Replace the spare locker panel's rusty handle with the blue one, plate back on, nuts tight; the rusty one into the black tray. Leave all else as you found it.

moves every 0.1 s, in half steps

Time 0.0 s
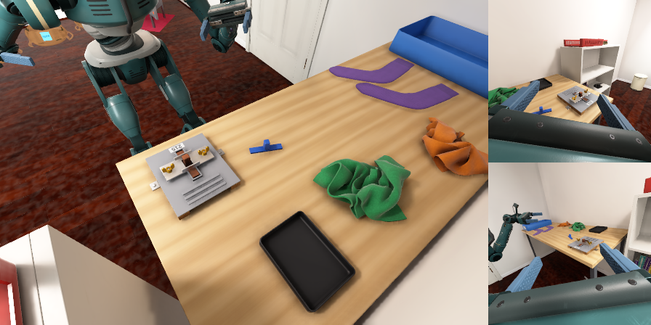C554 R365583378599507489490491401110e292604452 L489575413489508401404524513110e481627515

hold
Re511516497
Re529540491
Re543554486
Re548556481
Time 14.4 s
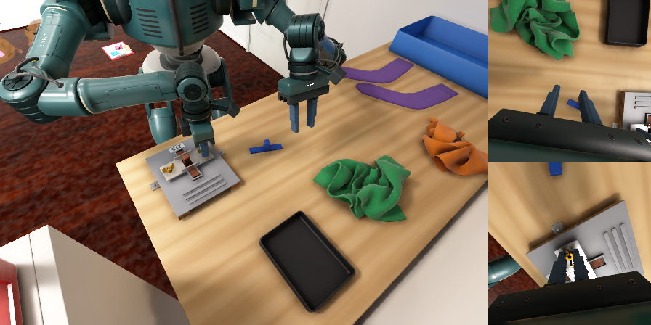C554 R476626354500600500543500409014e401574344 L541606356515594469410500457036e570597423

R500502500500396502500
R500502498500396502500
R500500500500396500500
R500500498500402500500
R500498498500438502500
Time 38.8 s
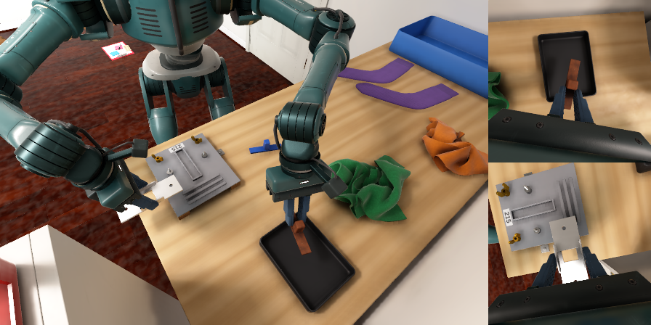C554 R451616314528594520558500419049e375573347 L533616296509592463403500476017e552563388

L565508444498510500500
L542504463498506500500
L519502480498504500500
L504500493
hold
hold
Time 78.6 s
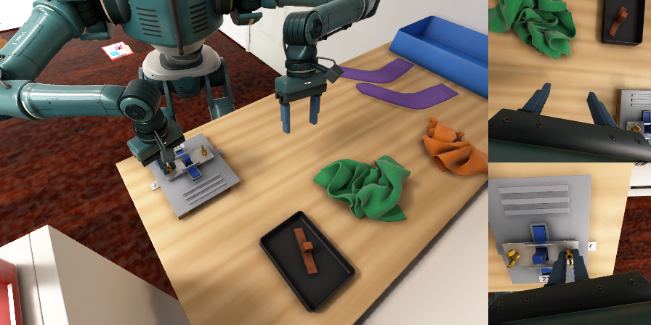C554 R454626339500600500425500434014e379574346 L539605356514594469409500458070e581557429

R500502500500592498500
R500502500500592498500
R500502500500594498500
R500502500500588500500
R500500500500554500500
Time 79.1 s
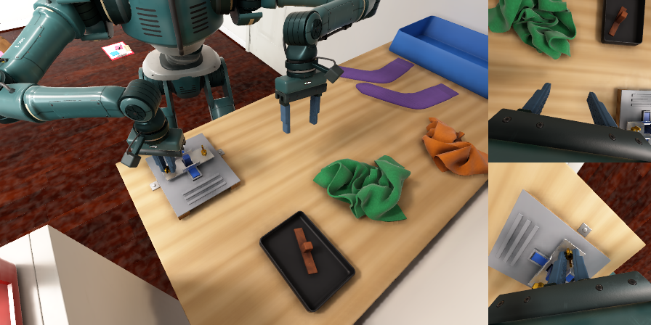C554 R454626339500600500400500510014e380577346 L539605356514594469409500458070e581557429

hold
hold
hold
R500500500500500500510
R500500500500500500507
hold
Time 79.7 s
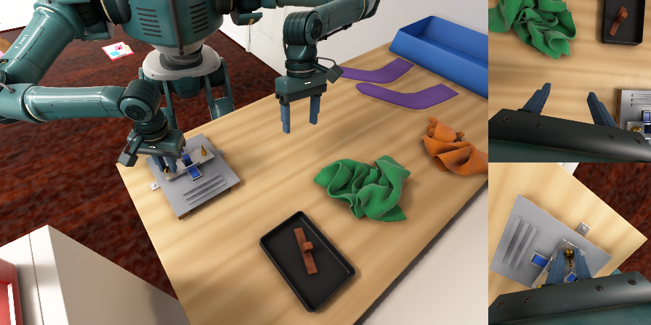C554 R454626339500600500401500513021e380577346 L539605356514594469409500458070e581557429

hold
R500494500
R500480500
R502470500500500500491
R506468499
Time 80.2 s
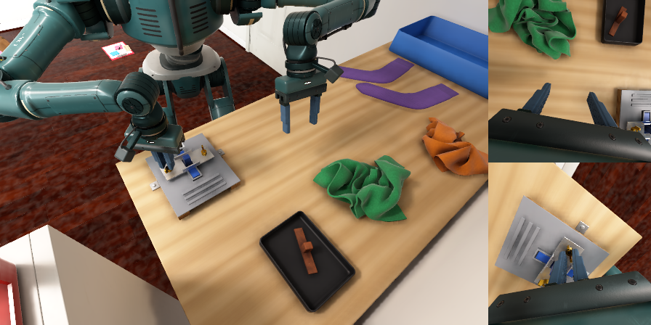C554 R455622339500600500401500513012e380575346 L539605356514594469409500458070e581557429

R515476498500500500488
R525492492
R525510492
R516522496
R499522489500496500500
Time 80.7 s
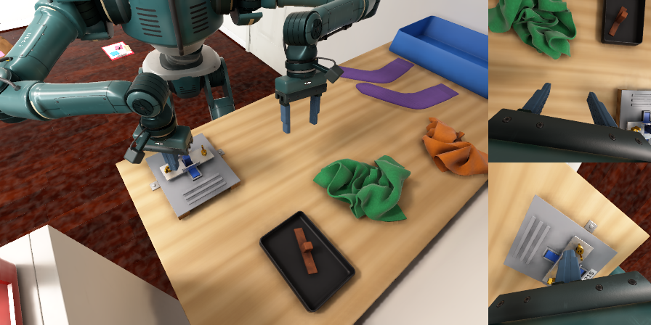C554 R459623337500600501401500512000e385575345 L539605356514594469409500458070e581557429

R481512475500490500500
R467504475500484500500
R457500491498482500500
R454500511498482500500
R465500535500482500500
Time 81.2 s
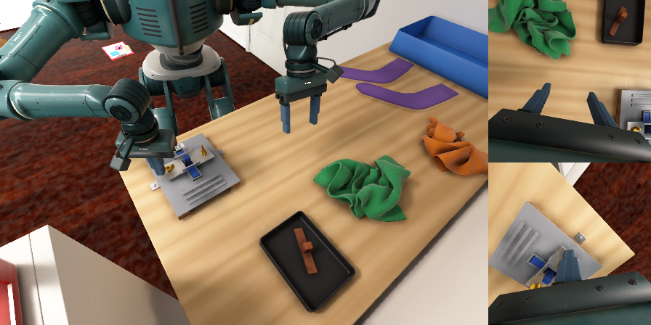C554 R450623336501600500400501497000e377575347 L539605356514594469409500458070e581557429

R487500546501480502500
R509502548501480502500
R530502536500482500500
R545500519500482500500
R548500499502480500500
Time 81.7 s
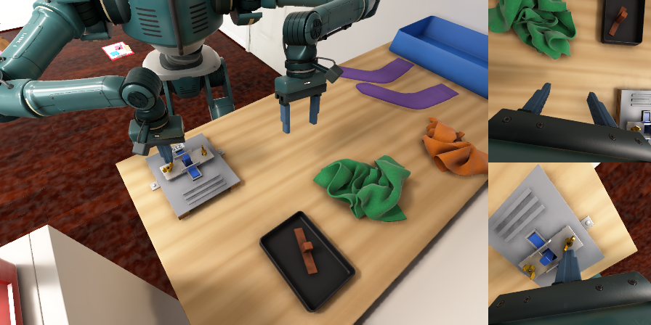C554 R456624344500600500402500479000e379576346 L539605356514594469409500458070e581557429

R541500475500482500500
R523500458500482500500
R502498451500482500500
R480498456498482500500
R462500472498482500500
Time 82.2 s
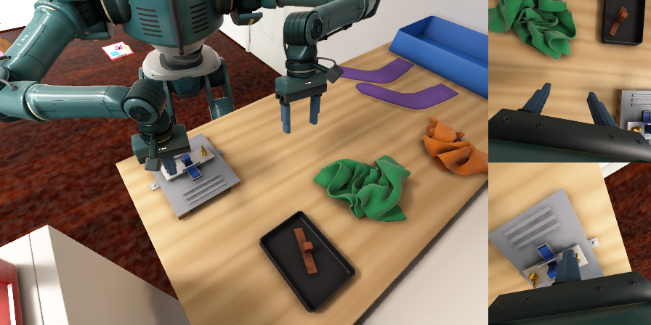C554 R457624334500600500407500463000e384574345 L539605356514594469409500458070e581557429

R452500492498482500500
R453500515500482500500
R467502533500482500500
R485502546501482502500
R509502548501480502500
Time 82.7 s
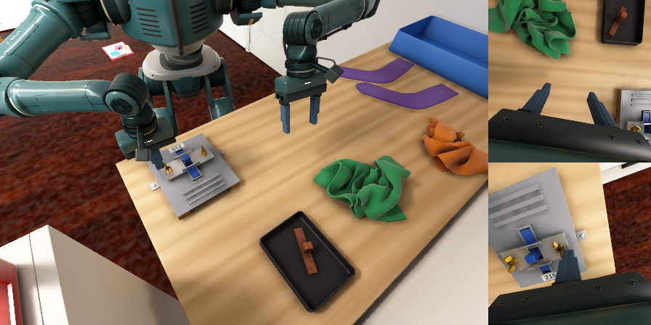C554 R449624341500600500415500447000e374574347 L539605356514594469409500458070e581557429

R532500537500480500500
R545500519500482500500
R548500497500482500500
R539500475500482500500
R523500458500482500500
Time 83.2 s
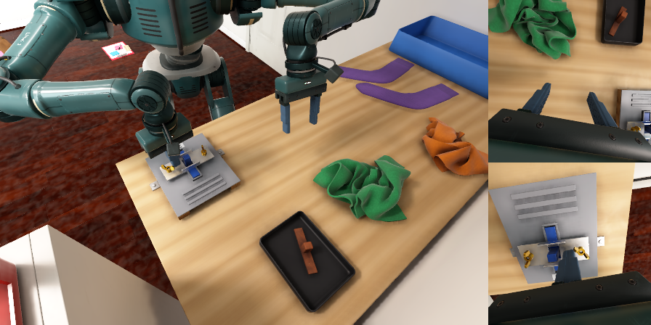C554 R460624341500600500426500433000e384574345 L539605356514594469409500458070e581557429

R501500453500482500500
R478500457500482500500
R462500472500482500500
R451500490500482500500
R455500516500482500500
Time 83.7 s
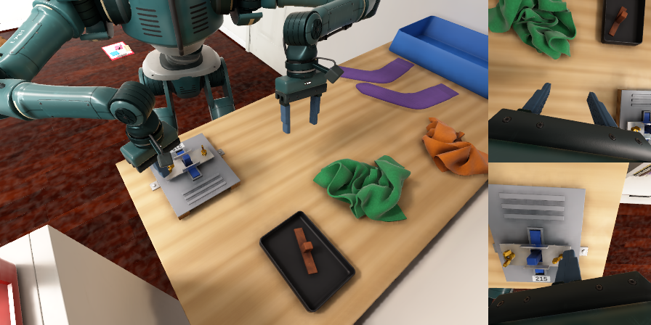C554 R453624334500600500437500422000e379573346 L539605356514594469409500458070e581557429

R467500535500482500500
R487502546500482500500
R511502548500482500500
R532502539501480502500
R547500520501480502500e547494487
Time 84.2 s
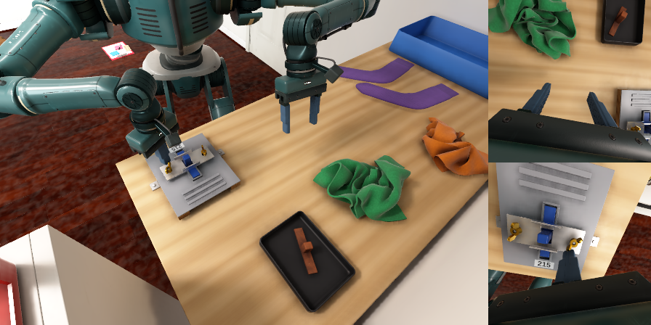C554 R453624344500600500453500412000e377574346 L539605356514594469409500458070e581557429

R549500494500482500500
R540500473500482498500
R523498458500482498500
R497498452500482500500
R477500459500482500500
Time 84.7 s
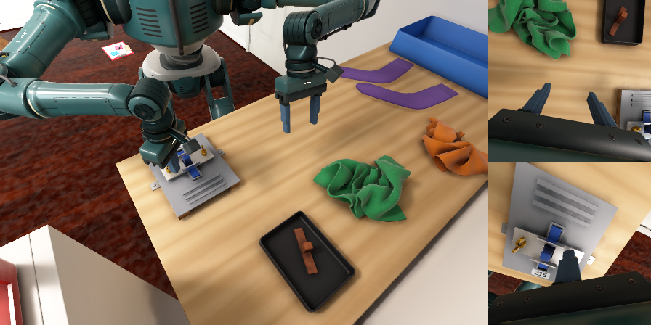C554 R459624336500600501469500405000e385572344 L539605356514594469409500458070e581557429

R460500472498482500500
R454500495498482500500
R454500518500482502500
R467502535501482502500
R489502547500482500500
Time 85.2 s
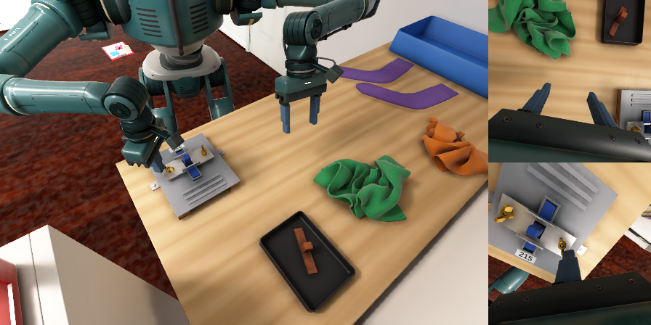C554 R449624338500600500485500401000e375571347 L539605356514594469409500458070e581557429

R511502546500482500500
R534502537501480502500
R546500515501480502500
R545500493500482500500
R535492484500486498500
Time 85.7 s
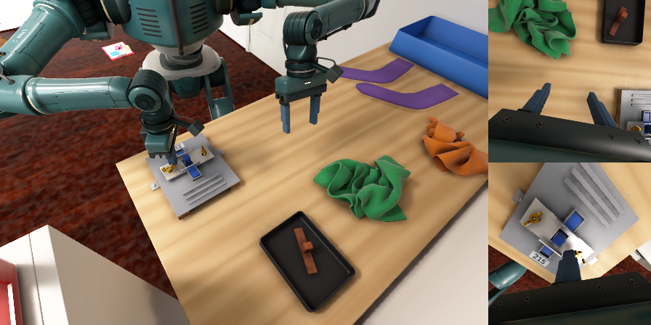C554 R458624343500600500503500400000e382572345 L539605356514594469409500458070e581557429

R515478487
R496474491500498500530
R482480487500500500500
R479492486
R480504489
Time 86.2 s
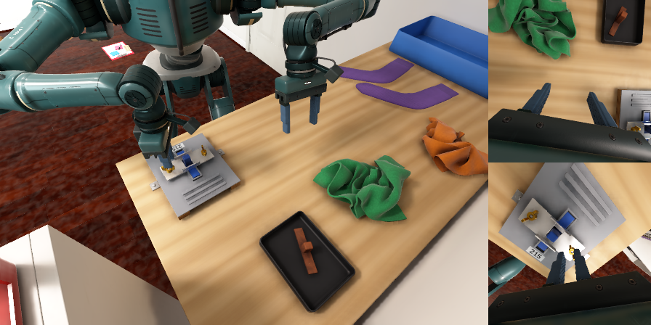C554 R455620339500600500505500400022e381569345 L539605356514594469409500458070e581557429

R487508493
hold
hold
hold
R500512500500498500496
R500524500
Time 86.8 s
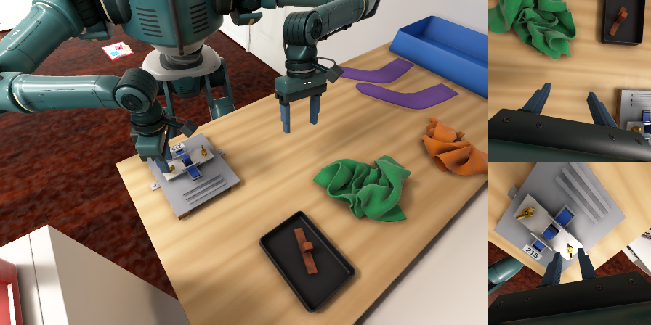C554 R454622339500600500505500400029e380570345 L539605356514594469409500458070e581557429

R500530500500496500500
R500526500
R500516500500498500500
hold
hold
R500500500500500500481
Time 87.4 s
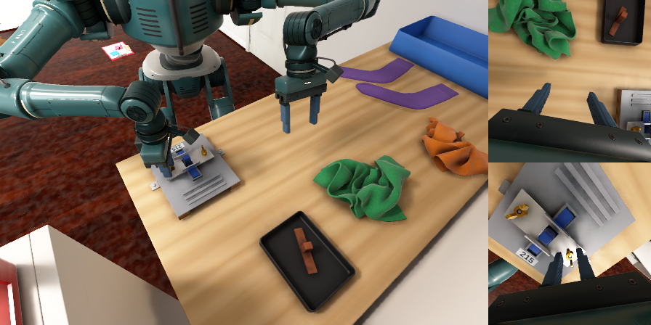C554 R454627339500600500507500400026e379573346 L539605356514594469409500458070e581557429

hold
hold
hold
hold
hold
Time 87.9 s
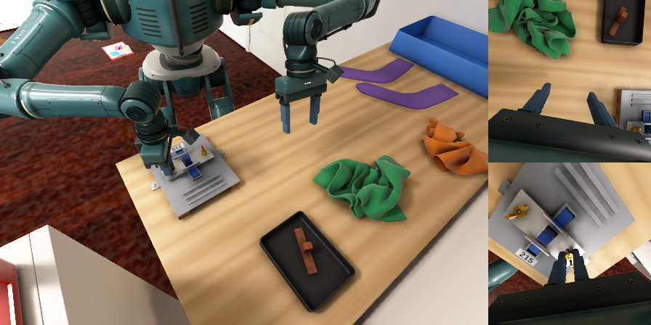C554 R454627339500600500507500400014e379573346 L539605356514594469409500458070e581557429

R500500502500506500500
R500500502500538500500
R500500502500574500500
R500500502500592498500
R500500502499594498500
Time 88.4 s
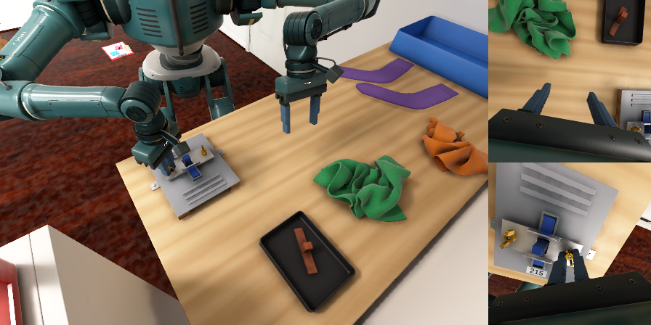C554 R454627339500600500455500411014e379574346 L539605356514594469409500458070e581557429

R500500502500594500500
R501500502500594500500
R502500500500594498500
R502500500499594498500e498504501
R500500500498596500500
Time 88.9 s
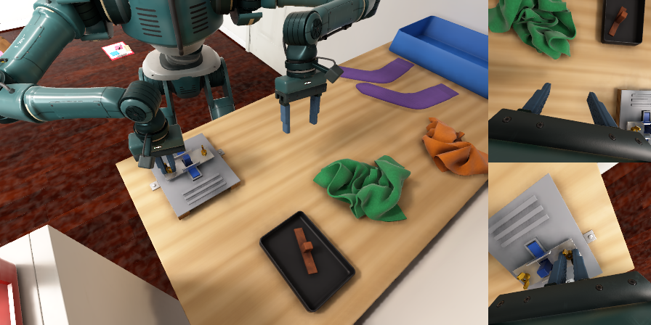C554 R454627339500600500403500477013e379576346 L539605356514594469409500458070e581557429

R500500500500590500500
R500500500500558500500
hold
hold
hold
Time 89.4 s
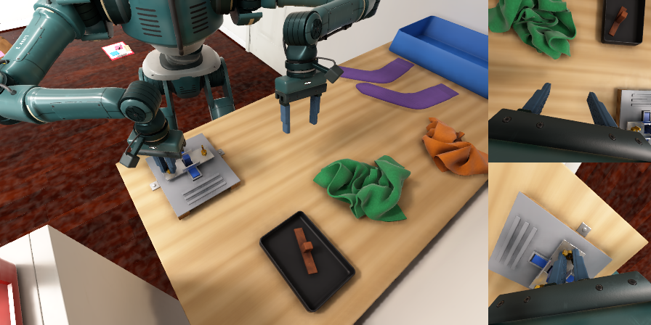C554 R454627339500600500400500509013e380578347 L539605356514594469409500458070e581557429

R500500500500504500517
hold
hold
hold
R500490500
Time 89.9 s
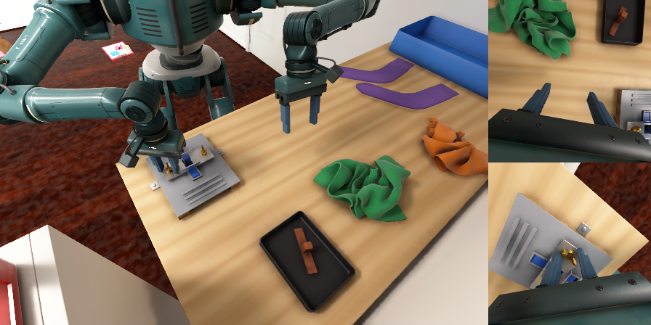C554 R454627339500600500401500511030e380578347 L539605356514594469409500458070e581557429

R500472502
R498454501500498500540
R490440500498494500540
R480440497494480501540
R474452498487458503540
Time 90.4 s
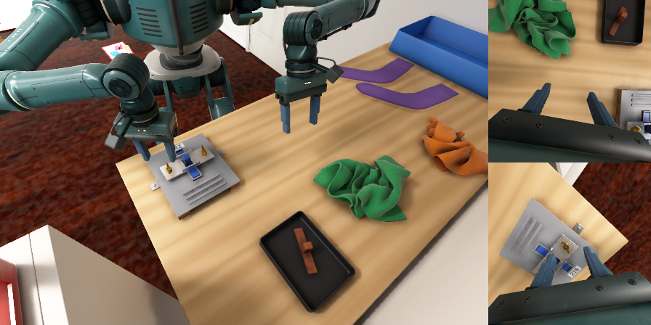C554 R451614339500600496400500500057e378572346 L539605356514594469409500458070e581557429

R470464497483444504537
R464470495483440504500
R460472494483440504500
R460472496481440502500
R460470496481438502500
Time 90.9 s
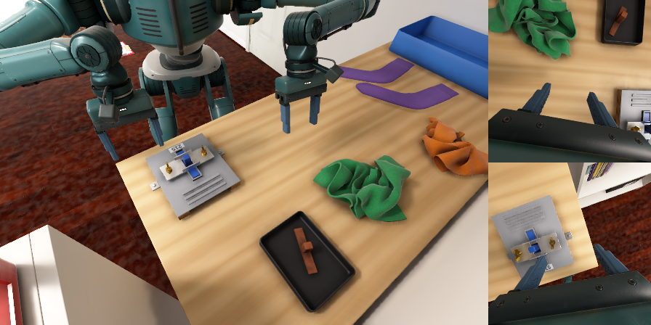C554 R441605338505598480416493446090e366566349 L539605356514594469409500458070e581557429

R462470497481438503500
R467476498484448504500
R476482498489460503500
R484488498494474501500
hold
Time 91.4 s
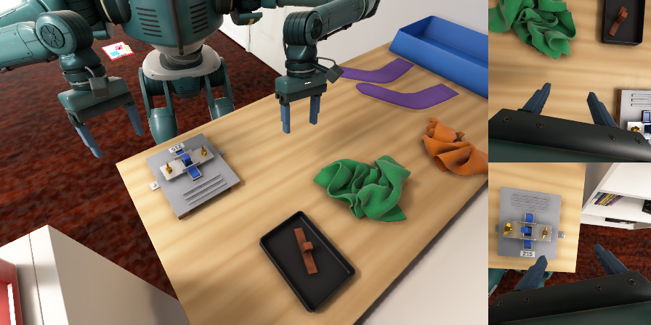C554 R434600337513595472442484420090e354564355 L539605356514594469409500458070e581557429

hold
R500500500500500500500
R500500500
hold
hold
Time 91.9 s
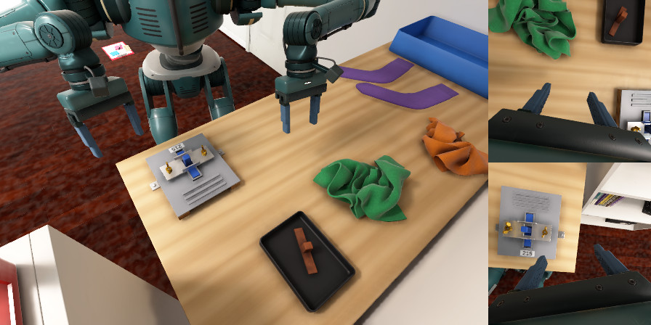C554 R434600337513595472442484420090e354563356 L539605356514594469409500458070e581557429

hold
hold
hold
hold
hold
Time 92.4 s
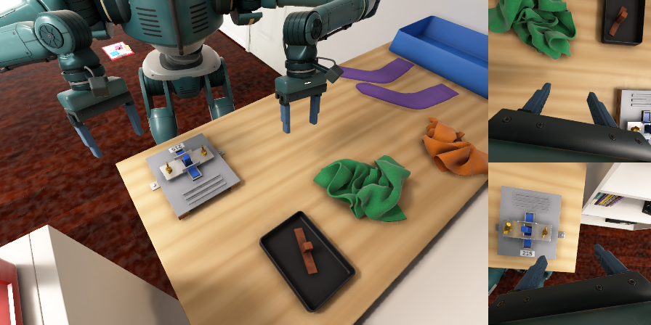C554 R434600337513595472442484420090e354564356 L539605356514594469409500458070e581557429

done
